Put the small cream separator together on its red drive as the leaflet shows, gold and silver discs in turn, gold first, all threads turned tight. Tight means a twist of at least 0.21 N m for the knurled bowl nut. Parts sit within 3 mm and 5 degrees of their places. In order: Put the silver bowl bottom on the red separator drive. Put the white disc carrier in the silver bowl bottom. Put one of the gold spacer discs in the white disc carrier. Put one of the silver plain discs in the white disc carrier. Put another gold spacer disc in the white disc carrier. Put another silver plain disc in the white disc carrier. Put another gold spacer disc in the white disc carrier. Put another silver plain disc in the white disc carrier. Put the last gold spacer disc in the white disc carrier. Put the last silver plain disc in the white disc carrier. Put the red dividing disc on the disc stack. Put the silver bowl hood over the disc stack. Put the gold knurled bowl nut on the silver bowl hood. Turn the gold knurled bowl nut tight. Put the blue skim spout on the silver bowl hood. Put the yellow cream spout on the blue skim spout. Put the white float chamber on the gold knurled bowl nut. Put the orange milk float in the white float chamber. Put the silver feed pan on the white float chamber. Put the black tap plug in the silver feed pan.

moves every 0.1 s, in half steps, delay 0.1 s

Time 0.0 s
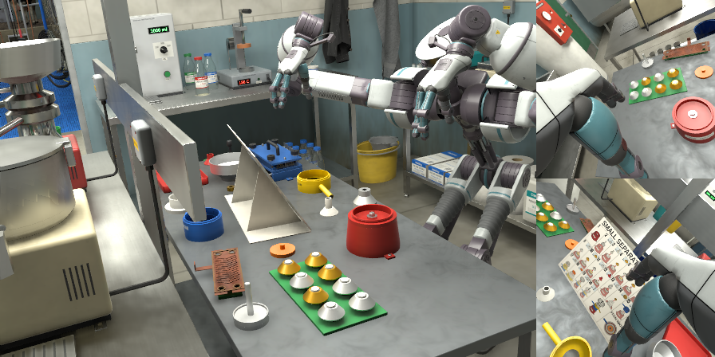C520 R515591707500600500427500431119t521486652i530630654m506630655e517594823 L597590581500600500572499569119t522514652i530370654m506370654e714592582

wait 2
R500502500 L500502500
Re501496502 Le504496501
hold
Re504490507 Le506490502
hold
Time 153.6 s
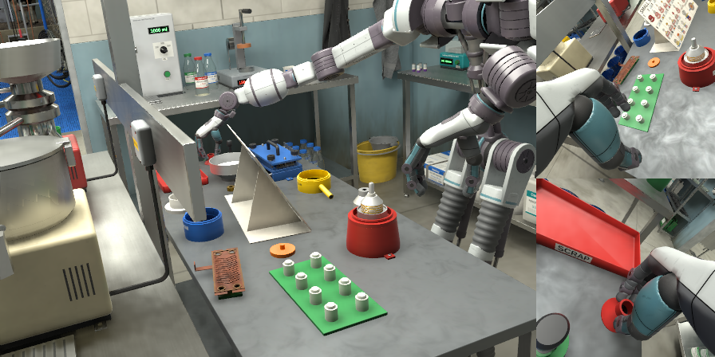C520 R422668822500600500401500485025t521531653i534574655m509578654e555581814 L580601507500600500590500456069t521487653i534398655m509397655e709534522

R500496500
R500476500t501507499i499498499m500496499
R500450500t501508498i500496499e511466526
R502420496m500496498
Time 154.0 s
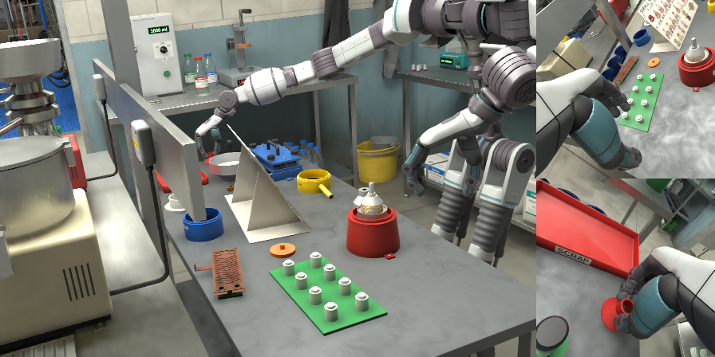C520 R422665822500600501401500485022t521534653i533575654m509577654e555580815 L580601507500600500590500456069t521487653i534398655m509397655e709534522

R507404490t501508498
R513398480t501508498i499495498m500495498
R519400469t501509498i498494498
R526408457t501510498
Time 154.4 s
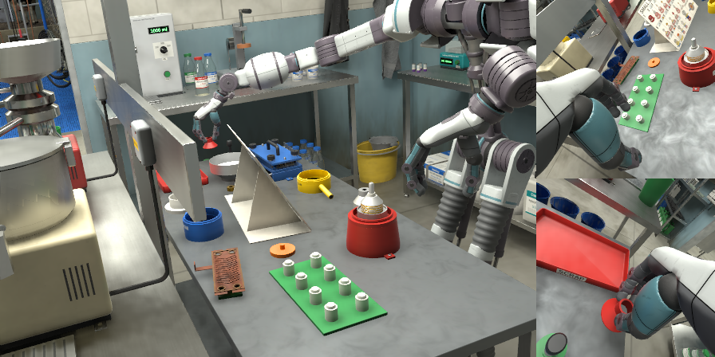C520 R424645819500600501401500485020t522535653i534574654m509576654e559569824 L580601507500600500590500456069t521487653i534398655m509397655e709534522

R534418446
R541434433498494499500
R546446425498488499500
R550462416498478499500
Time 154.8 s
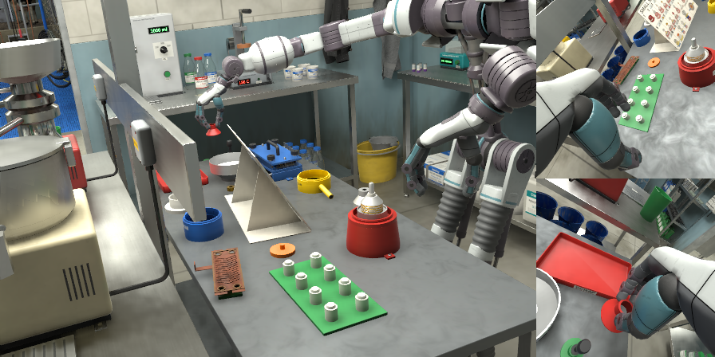C520 R431629806500600501402500483020t522535653i534574654m509576654e566555833 L580601507500600500590500456069t521487653i534398655m509397655e709534522

R552472412498472499500
R555484407498474499500
R559490404498478499500
R558494402498480499500
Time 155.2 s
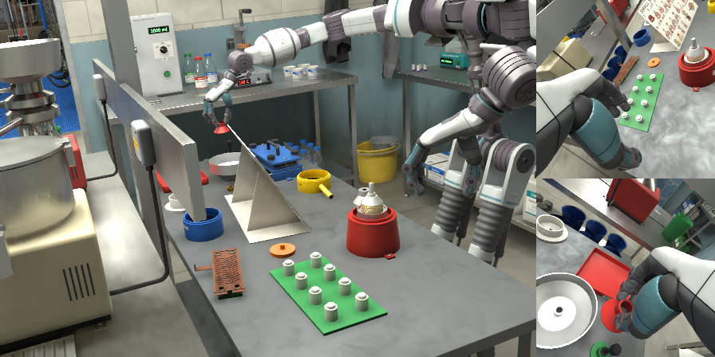C520 R443624788499600502406500466020t522535653i534574654m509576654e570545837 L580601507500600500590500456069t521487653i534398655m509397655e709534522

R558496402498482499500
R558496402498482499500
R558496402496482498500
R560496403496482498500
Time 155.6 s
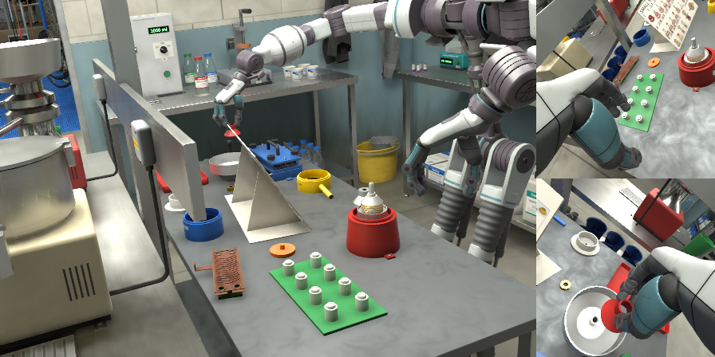C520 R455622767499600501411500454020t522535653i534574654m509576654e572541838 L580601507500600500590500456069t521487653i534398655m509397655e709534522

R560496403498482499500
R558494402500482500500
R558496402498482499500
R558496402498482499500e486530488
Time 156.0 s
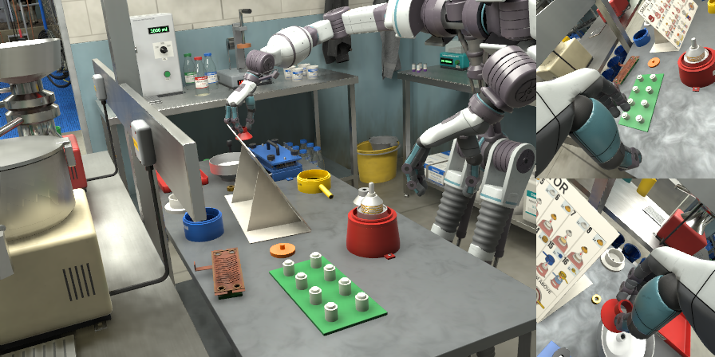C520 R467621746499600501418500443020t522535653i534574654m509576654e571543838 L580601507500600500590500456069t521487653i534398655m509397655e709534522

R557494403498482499500e484532487
R557494403498482499500
R560498403499484497500
R558494402500484500500t500506499i499496499m500497499
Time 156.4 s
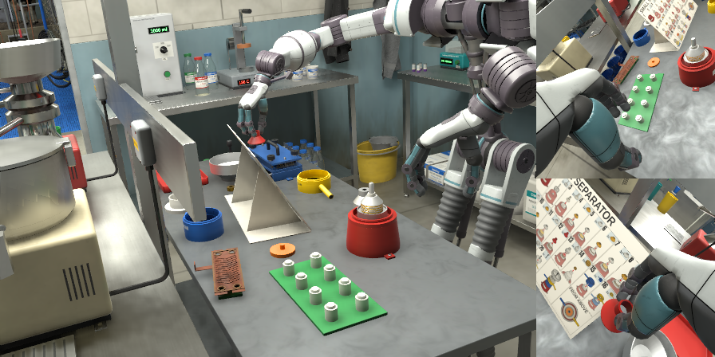C520 R480621726499600500426500433020t522535653i534574654m509576654e568551835 L580602507500600500590500456069t521487653i534398655m509397655e709534522

R560496403500482500500t500507498m500496499
R559496404500482500500t500509498i499495499
R557494403498482499500t500508498i499496499
R557496403499482497500t500506499m500497499
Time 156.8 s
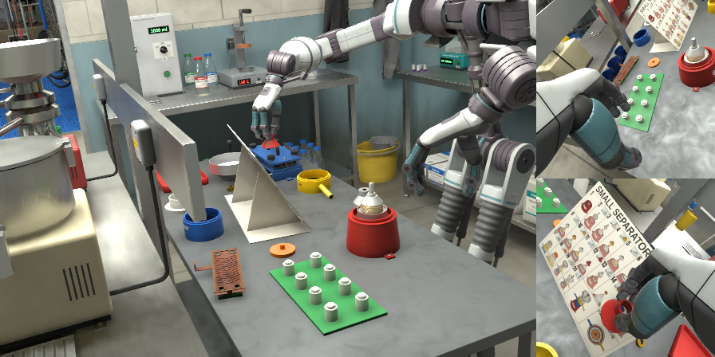C520 R492620706499600501435500424020t521535653i533574655m509576654e563564828 L580601507500600500590500456069t521487653i534398655m509397655e709534522

R558496402499482497500
R558494402500484500500e461558438
R560496403500484500500
R560494403500482500500
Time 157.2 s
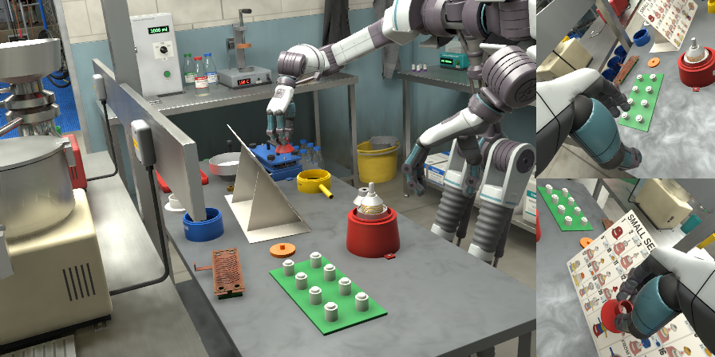C520 R504618685499600500445500417020t521534653i533574655m509576654e555577816 L580601507500600500590500456069t521487653i534398655m509397655e709534522

R560496403498482499500
R557494403498482499500
R557496403500482500500
R557494403500484500500
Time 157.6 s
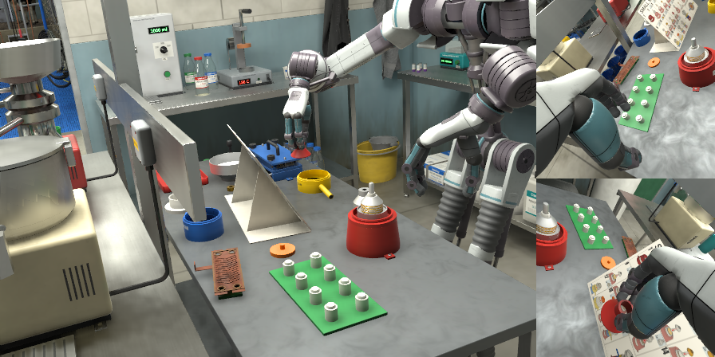C520 R517618665500600500456500410020t521534653i533574655m509576654e547589800 L580601507500600500590500456069t521487653i534398655m509397655e709534522

R560494403500484500500
R560496403498482499500
R558496402498482499500
R557496403500484500500
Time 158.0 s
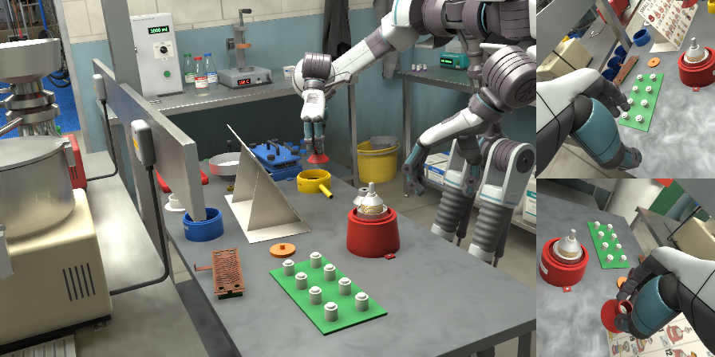C520 R529617644500600500468500405020t521534653i533574655m509576654e540598780 L580601507500600500590500456069t521487653i534398655m509397655e709534522

R559494404499484502500
R560494403499482502500
R560494403498482499500e482512395
R559494404498482499500
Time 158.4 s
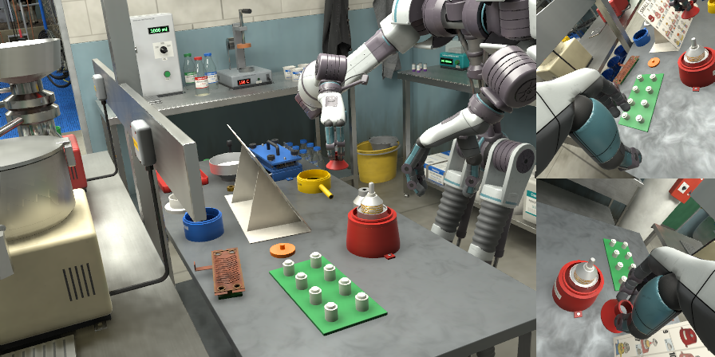C520 R541616623499600500480500402020t521534653i533574655m509576654e536604757 L580601507500600500590500456069t521487653i534398655m509397655e709534522

R556496405498484499500t501508498m500496498
R556494405500484500500t501509498i500495498
R555496411500484500500t501508498i500496498
R543496430497488501500t501509498
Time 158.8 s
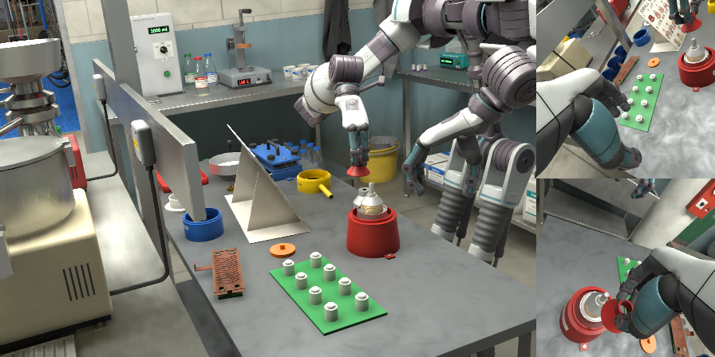C520 R553615603500600500492500400020t521535653i534574654m509575654e534605734 L580601507500600500590500456069t521487653i534398655m509397655e709534522

R529498454497492501500t501510498i499495499m500495499
R514498478
R504498493498498499500t500506499i499497499m500497499
R499500502
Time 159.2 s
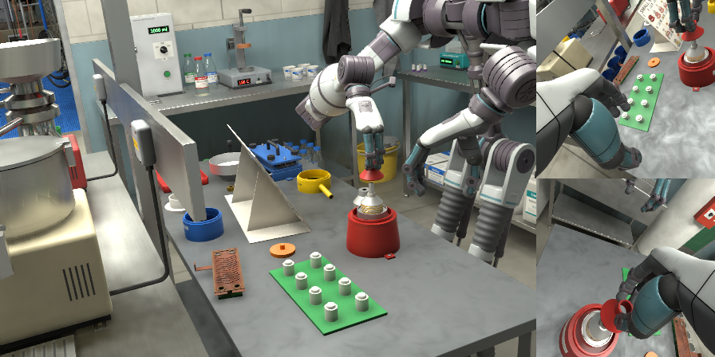C520 R559614594499600500497500400020t522535653i534574655m509576655e534605722 L580601507500600500590500456069t521487653i534398655m509397655e709534522

hold
Rt501507498
hold
R497508501501500498500
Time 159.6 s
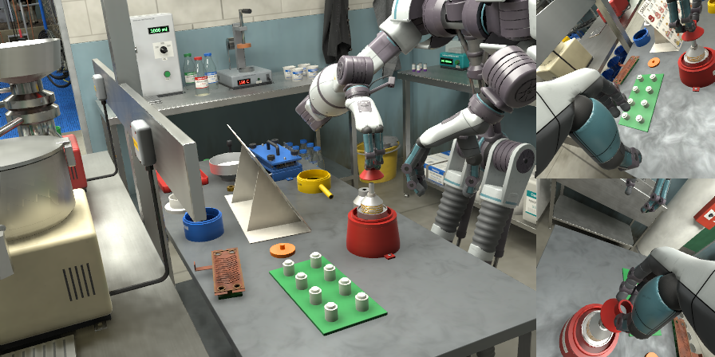C520 R559614595500600499497499400020t522535653i534574654m509576654e534605723 L580601507500600500590500456069t521487653i534398655m509397655e709534522

R496524503501500494500
R495542504499500493500
R496554503
R499558502
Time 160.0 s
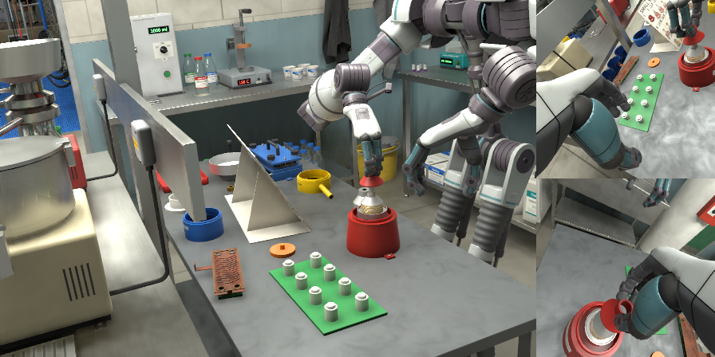C520 R558621595503600499497499400020t522535653i534574654m509576654e536608725 L580601507500600500590500456069t521487653i534398655m509397655e709534522

R500554500
R500544500
R500532500
R500524500
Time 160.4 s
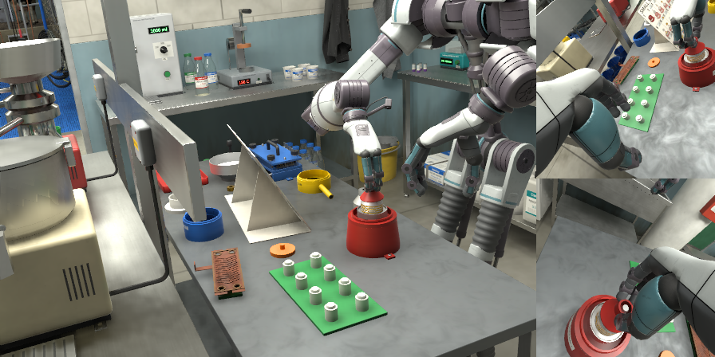C520 R558631595503600499497499400020t522535653i534574654m509576654e539612728 L580601507500600500590500456069t521487653i534398655m509397655e709534522

R500520500
R500514500
R500508500
Rt500508498i499496499m500496498
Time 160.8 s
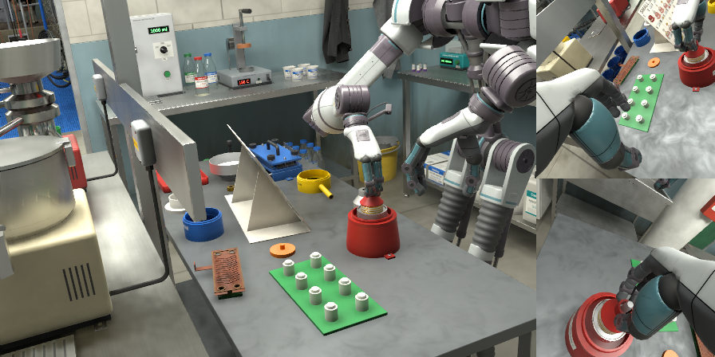C520 R558634595503600499497499400020t522534653i534574654m509575654e541614729 L580601507500600500590500456069t521487653i534398655m509397655e709534522

Rt500509498
Rt501511498i499495499
Rt500505499i499498499m500498499
R500504500t500499500i500501500m500500501
hold
R500502500t500499500i500501500m500501500
Ri500501500
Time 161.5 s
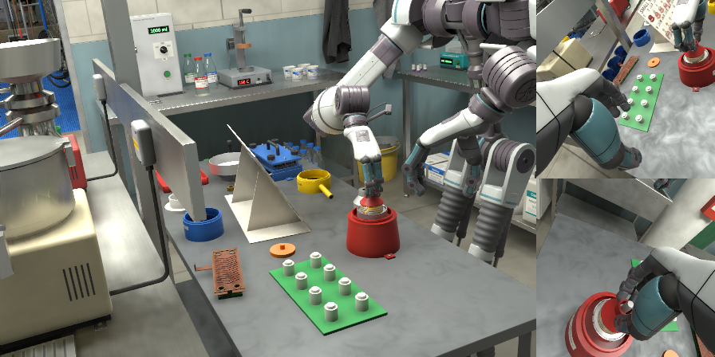C520 R558634595503600499497499400022t522533653i534575654m509576654e541614729 L580601507500600500590500456069t521487653i534398655m509397655e709534522

R500498500t500499500i500502500m500502500
R500486500t500495500i500506500m500506500
R500466500t500491500i500514500m500514500
R500446500t500489500i500515500m500515500
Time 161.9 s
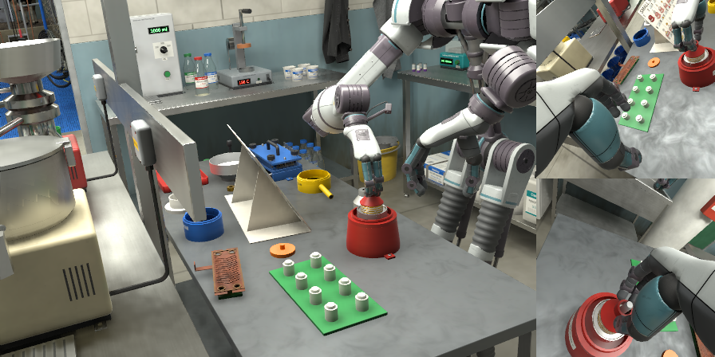C520 R558632595503600499497499400030t522530653i534579654m509580654e540613729 L580601507500600500590500456069t521487653i534398655m509397655e709534522

R500434500t500489500i500514500m500513500
R502434513501498498500t500492500i500509500m500508500
R502442533502494501500t500496500m500505500
R503470556502484501500t500499500m500502500
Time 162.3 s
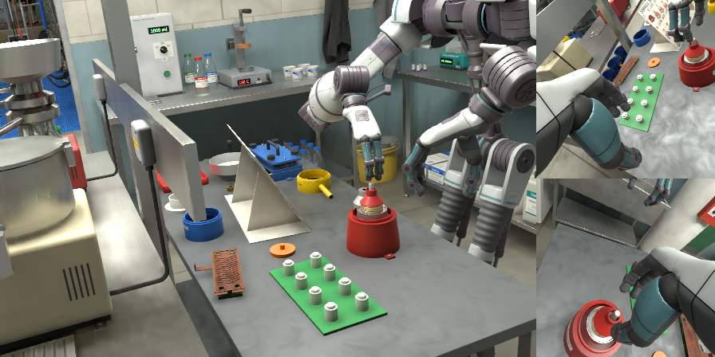C520 R558619597504600499498499400058t521518653i534596654m509596654e537609726 L580601507500600500590500456069t521487653i534398655m509397655e709534522

R505500578500474500500t500501501m500501501
R507526592500468500500
R506538601500466500500t500501500
R507542604502466501500
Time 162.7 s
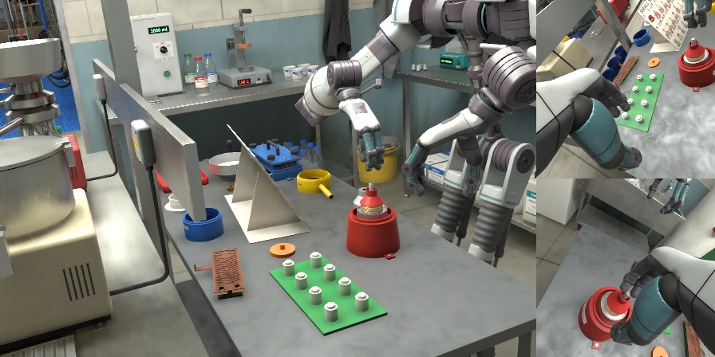C520 R560620614502600499517499401059t521518654i534597654m509598655e535606740 L580601507500600500590500456069t521487653i534398655m509397655e709534522

R509544605502466501500
R509544605502466501500
R509544605500466500500
R507544604500466500500
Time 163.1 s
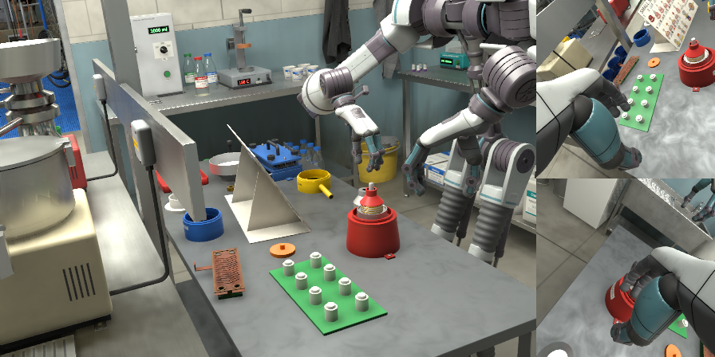C520 R561628635500600500540500408059t521518653i534597654m509598655e538604763 L580601507500600500590500456069t521487653i534398655m509397655e709534522

R506544601502466501500
R508536586502472501500
R506528565503480499500
R502518538503486499500
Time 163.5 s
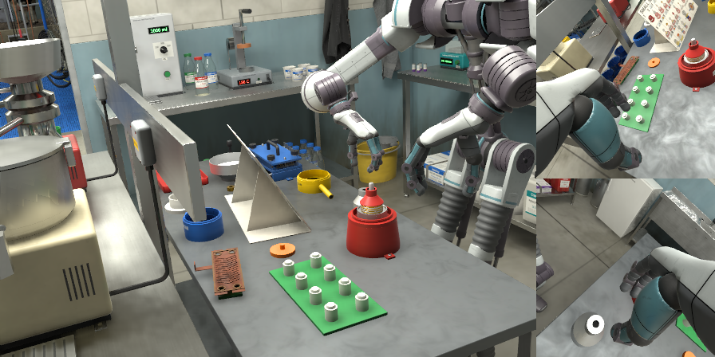C520 R563636655499600499559500419059t521518653i534597654m509598655e543599783 L580601507500600500590500456069t521487653i534398655m509397655e709534522

R500508516
hold
hold
hold
R502524501
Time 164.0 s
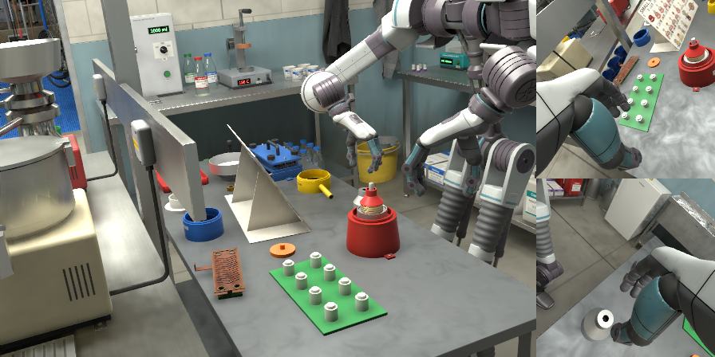C520 R563637658499600500563500422059t521518653i534597654m509598655e544598787 L580601507500600500590500456069t521487653i534398655m509397655e709534522

R502550501
R504570502498502499500
R502572501e519516508
R502566501
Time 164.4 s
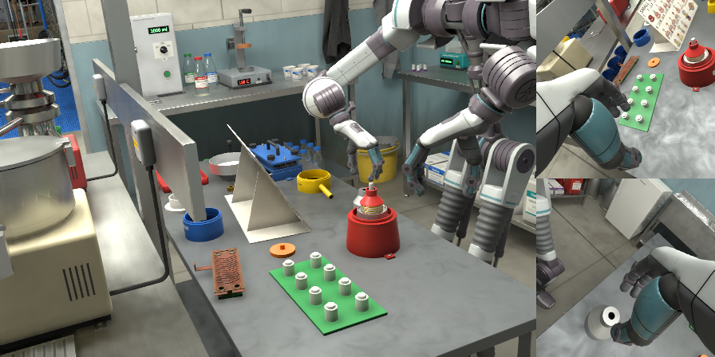C520 R563646658500600500562500422059t521518653i534597654m509598655e547601788 L580601507500600500590500456069t521487653i534398655m509397655e709534522

R500554500
R500540500500500500500
R500530500
R500516500
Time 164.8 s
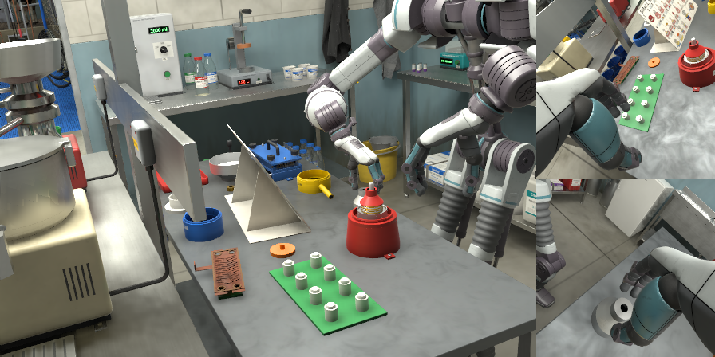C520 R564658659500600500562500422059t521518653i534597654m509598655e549604788 L580601507500600500590500456069t521487653i534398655m509397655e709534522

hold
hold
hold
R500500500500498500500t500503500i499497500m500496500
Rt500505500i499496500m500495500
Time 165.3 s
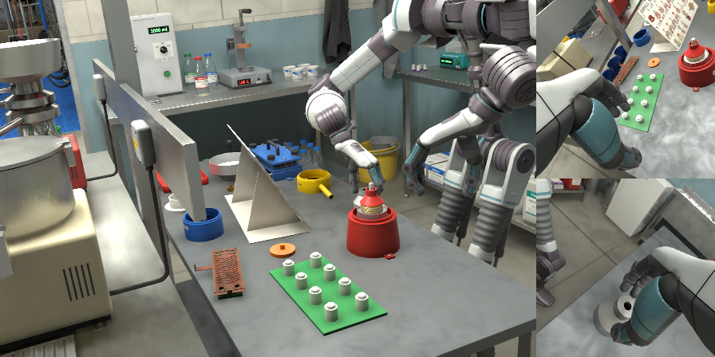C520 R564660659500600500562500421059t521518653i534597654m509598655e550604788 L580601507500600500590500456069t521487653i534398655m509397655e709534522

Ri500496500m500495500
Rt500504500i500496500m500495500
R500500500500502500500t500504500i500496500m500495500
Rt500504500i500496500m500495500
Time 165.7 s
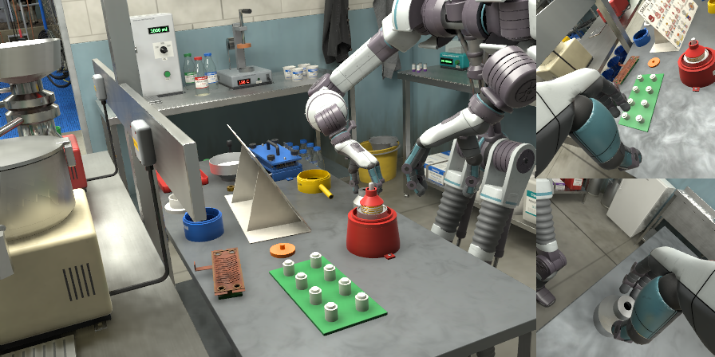C520 R564660659500600500563500422049t522523653i534592654m509592655e550604788 L580601507500600500590500456069t521487653i534398655m509397655e709534522

R500500500t500504500i500496501m500495500
Rt500504500i500496501m500495500
Rt500504500i500496500m500495500
Rt500504500i500493500m500495500
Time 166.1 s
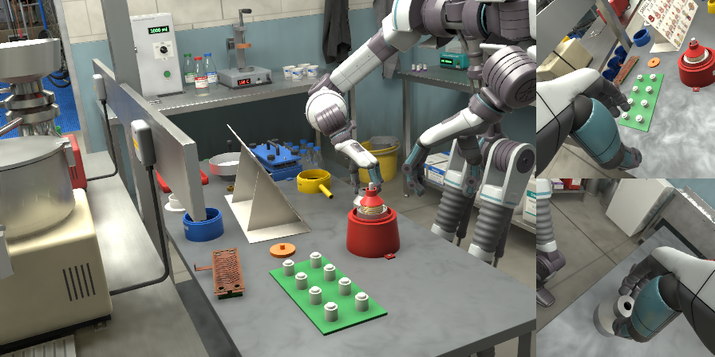C520 R564660659500600500562500421038t522528653i534587655m509585655e550604788 L580601507500600500590500456069t521487653i534398655m509397655e709534522

Rt500505500i500494500m500495500
Rt499500500i500494500m500499500
Rt500502499i500498499m500498499
Rt500509498i500496499m500496498
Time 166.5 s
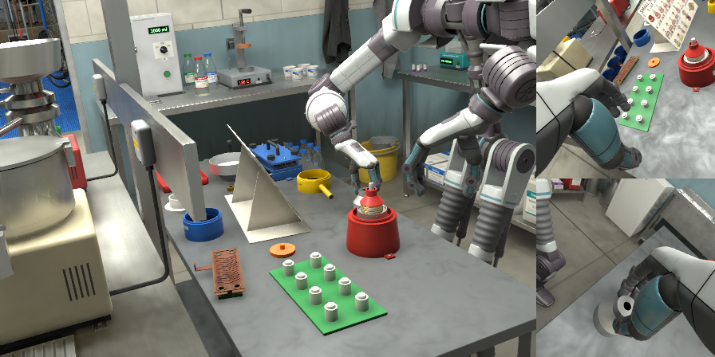C520 R564660659500600499562500421032t522529654i534581655m509582655e550604788 L580601507500600500590500456069t521487653i534398655m509397655e709534522

Rt501515497i499495498m500494498
hold
R500496500i499495499m499493498
R501476498
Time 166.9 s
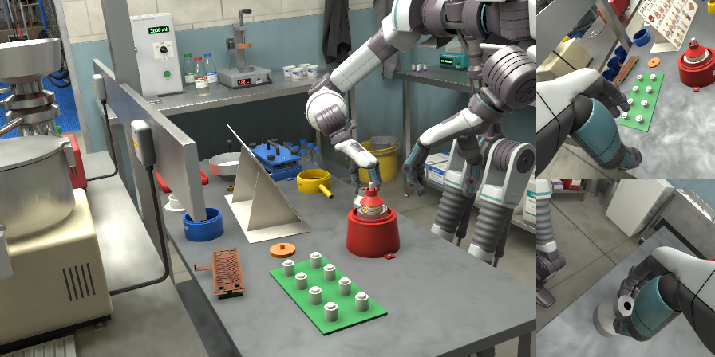C520 R564660659500600499562500421030t522530653i534580654m509582655e550604788 L580601507500600500590500456069t521487653i534398655m509397655e709534522

R499454493i499494498
R496434473500502500500t501513497i499492498
R495424450500504500500t501514497
R495422429500506500500t502516496i499492498m500493497
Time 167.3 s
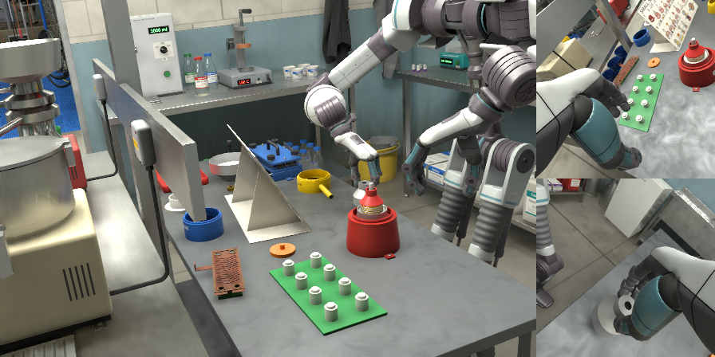C520 R563652656500600499562500421029t522531653i534581655m508581655e547603786 L580601507500600500590500456069t521487653i534398655m509397655e709534522

R494426419501506498500t502518496i499491498m500492497
R493428417501506498500
R493426417500508500500i498490497
R494426415499508502500
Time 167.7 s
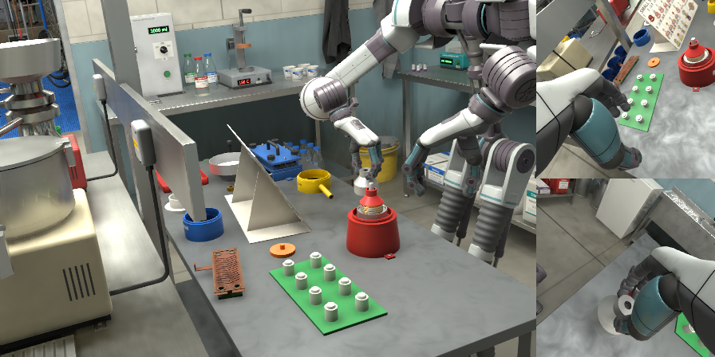C520 R562636640501600500558500419029t522532653i534581655m509581655e539603769 L580601507500600500590500456069t521487653i534398655m509397655e709534522

R494426415499508502500
R493426417498506499500
R493426417498506499500
R493428417500508500500
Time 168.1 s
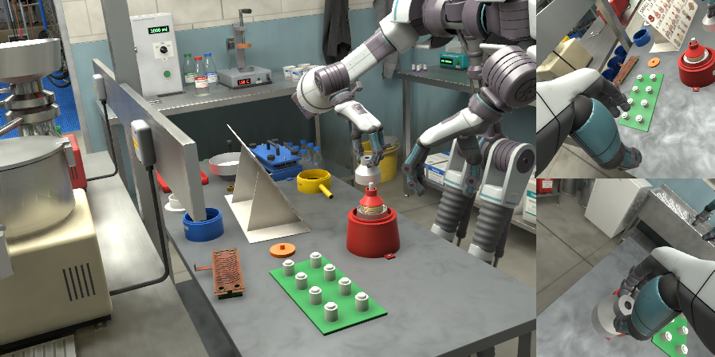C520 R561620623500600500554500416029t522532653i534581655m509581655e532601748 L580601507500600500590500456069t521487653i534398655m509397655e709534522

R494430415499508502500
R494444415499506502500
R495462417497506501500
R497494439
